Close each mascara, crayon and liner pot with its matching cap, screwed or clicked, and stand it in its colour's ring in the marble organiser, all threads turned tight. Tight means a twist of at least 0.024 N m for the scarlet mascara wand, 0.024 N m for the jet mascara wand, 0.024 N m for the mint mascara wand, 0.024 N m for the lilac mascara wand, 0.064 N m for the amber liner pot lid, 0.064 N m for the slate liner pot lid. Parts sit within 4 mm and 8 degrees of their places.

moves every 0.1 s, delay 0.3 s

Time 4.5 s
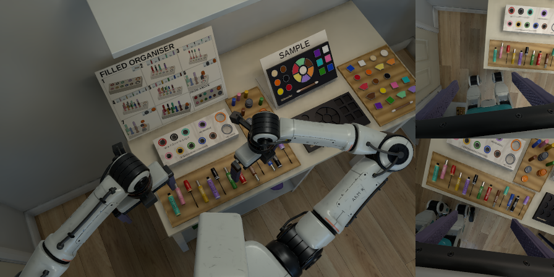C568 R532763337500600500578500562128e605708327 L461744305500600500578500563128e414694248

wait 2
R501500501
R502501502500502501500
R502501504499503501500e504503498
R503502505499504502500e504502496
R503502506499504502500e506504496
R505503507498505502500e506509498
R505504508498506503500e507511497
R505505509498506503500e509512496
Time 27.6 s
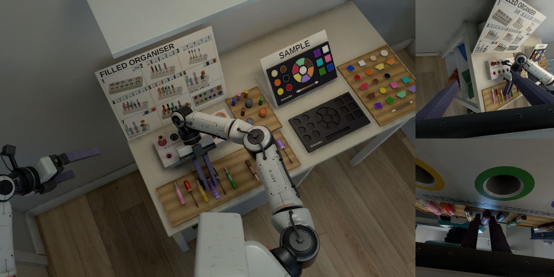C568 R502819335536556425590500544021e536752350 L408760338546574549571436530128e390730234

R500486500
R499480503506501500500
R499478508513501499500
R498478517520501500500
R497478527527503500500
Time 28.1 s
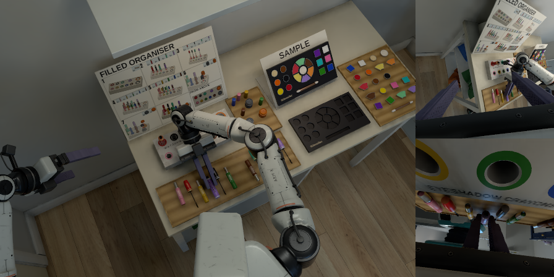C568 R502816335536557426590500544017e538750350 L408760338547574549571436530128e390730234

R495480537533505501500
R494482546538506503500e519462500
R493485553540507506500e520464498
R491487556541508508500e521474497
R491490557541509511500
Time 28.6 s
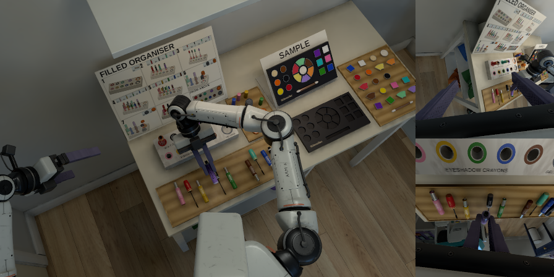C568 R500803350532587462592480533017e550728353 L408760338547574549571436530128e390730234

R490493557540509513500
R491496551536508514500
R492499541529506514500
R494504529521503511500
R497508517512502506500
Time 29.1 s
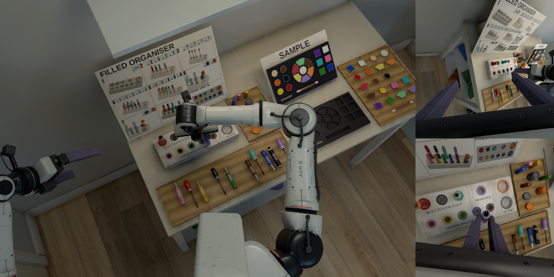C568 R496798378516595525599483503017e559720352 L408760338547574549571436530128e390730234

R499508509505501502500
hold
hold
R501500499500500500500
hold
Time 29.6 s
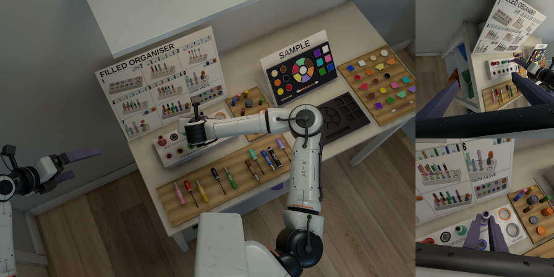C568 R493800393503583556600500494017e563723352 L408760338546574549571436530128e390730234

hold
R500503500
R500506500
R500509500
R500511500
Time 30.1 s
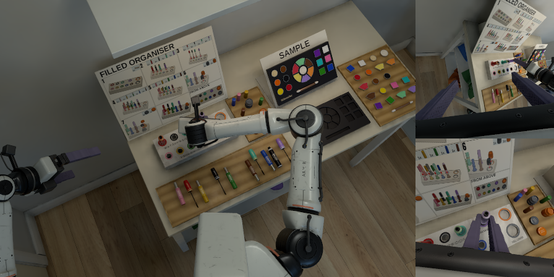C568 R493800392503583556600500494017e563723352 L408760338546574549571436530128e390730234

R500514500
R500515500
R500513500
R500510500
R500507500
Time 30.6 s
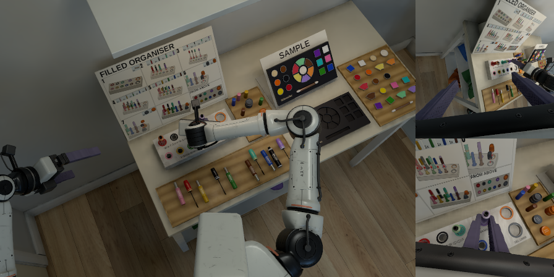C568 R493805392503583556600500494017e562726353 L408760338546574549571436530128e390730234

R500504500
R500502500
hold
hold
R500500500500500500510
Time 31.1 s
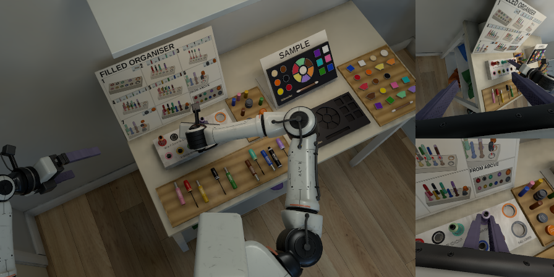C568 R493810392503583556600500494017e561728353 L408760338546574549571436530128e390730234

R500500500500500500508
hold
hold
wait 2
R500499499
R500492494
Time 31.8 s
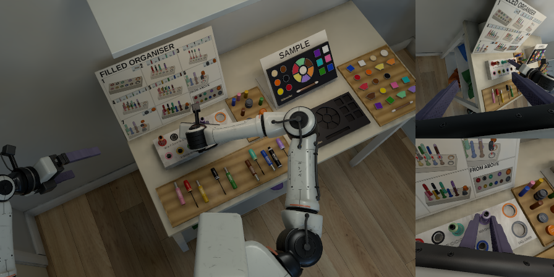C568 R493810392503583556600500494025e561728353 L408760338546574549571436530128e390730234

R501485489499499500500e503488498
R508485486493498496500e507487498
R518488484485496492496
R534494483476493490500
R549499481471491489500
R557502480469490491500
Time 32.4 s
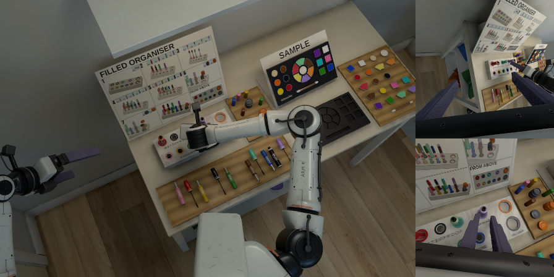C568 R496805387505587549600496497025e563724352 L408760338547574549571436530128e390730234

R560504480469490492500
R561505481469490493500
R561507481469490494500
R559508483470490496500
R555509484472492498500
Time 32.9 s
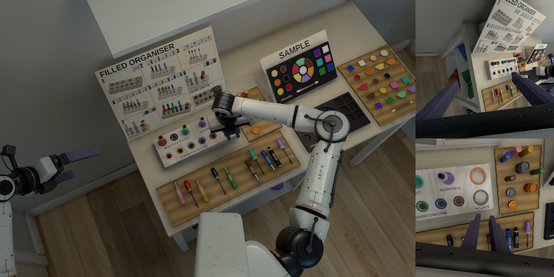C568 R524805377517599499596484521021e580725349 L408760338547574549571436530128e390730234

R545511487476494499500
R534512491481495499500
R522512495489496499500e493504503
R512511497496498500500
R505506499
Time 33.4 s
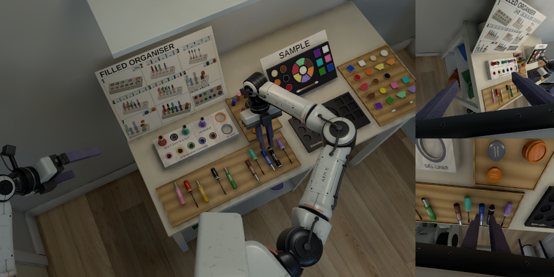C568 R554811368524584451591499542021e586732347 L408760338546574549571436530128e390730234

hold
hold
hold
R499502500
R500504500
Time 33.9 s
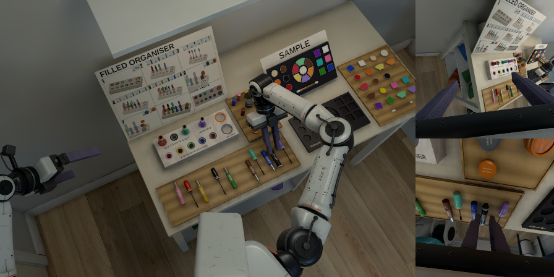C568 R557814367525582448590501544021e585733347 L408760338546574549571436530128e390730234

R500505501
R500506501
R500506500
R500506500
R499505500
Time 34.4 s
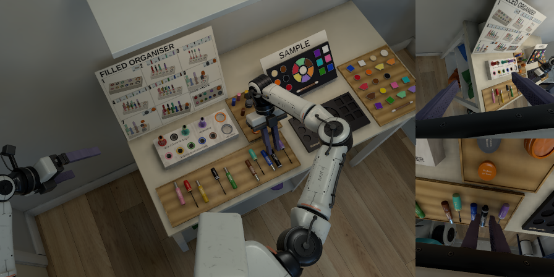C568 R557816367525582448590501544021e584733347 L408760338546574549571436530128e390730234

R499505500
R500505500
R500505500
R500503500
R500501500
